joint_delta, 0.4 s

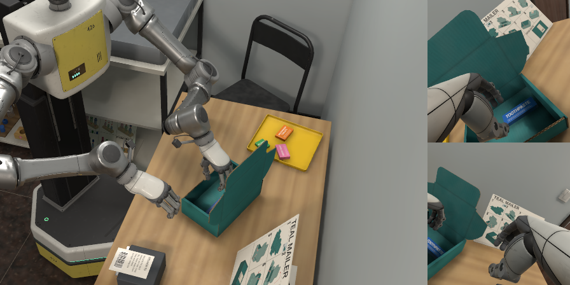R joints 63 76 -82 125 22 -46 93, 646 -233 978, 22 19 -96, 97 9 24, 36, tips 14 25 134, 25 77 135, 6 77 135, -11 78 131. L joints 49 21 -56 100 19 -88 65, 667 -5 878, 2 -1 -100, -100 9 -2, 42, tips 14 -22 134, 25 -80 135, 7 -80 135, -11 -81 131. Torso joints 718. Base. Camera 1197 -904 2137, -36 60 -72, 83 56 5

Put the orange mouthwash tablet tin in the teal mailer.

R500501500500500501500501t500500500i500500500m500500500r500500500 L458612551568554521447508t499505500i500495500m500495500r500496500 B500500500
